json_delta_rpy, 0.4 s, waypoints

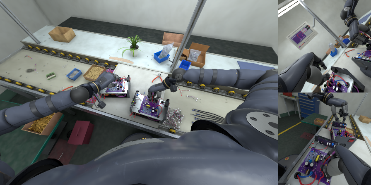R 344 -158 187, -38 16 -91, 51 86 -7, 0, tips 15 36 124, 16 58 126, 6 44 74, -10 41 64, -22 40 58. L 482 39 269, 41 -36 -84, -47 70 -54, 5, tips 15 -32 124, 15 -61 125, 6 -43 74, -10 -40 66, -21 -39 60. Base. Head -13 60. Camera 116 -15 730, 49 -11 -86, -23 -97 0

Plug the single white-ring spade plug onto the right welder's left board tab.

{"right": {"position": {"x": -0.3, "y": 0.0, "z": -0.1}, "rotation": {"roll": 0.1, "pitch": 0.1, "yaw": -0.1}, "thumb": {"thumb_x": 0.2, "thumb_y": -0.3, "thumb_z": 0.0}, "index": {"index_x": -0.3, "index_y": 0.4, "index_z": 0.1}, "middle": {"middle_x": 0.0, "middle_y": 0.0, "middle_z": 0.2}, "ring": {"ring_x": 0.0, "ring_y": 0.0, "ring_z": 2.0}, "little": {"little_x": 0.2, "little_y": 0.1, "little_z": 0.4}}, "left": {"position": {"x": 0.0, "y": -0.2, "z": -0.1}, "thumb": {"thumb_x": 0.1, "thumb_y": 0.1, "thumb_z": 0.0}, "index": {"index_x": -0.3, "index_y": -0.5, "index_z": 0.0}, "middle": {"middle_x": -0.1, "middle_y": 0.0, "middle_z": -0.4}, "ring": {"ring_x": -0.1, "ring_y": -0.2, "ring_z": -0.4}, "little": {"little_x": -0.6, "little_y": 0.1, "little_z": -0.4}}}
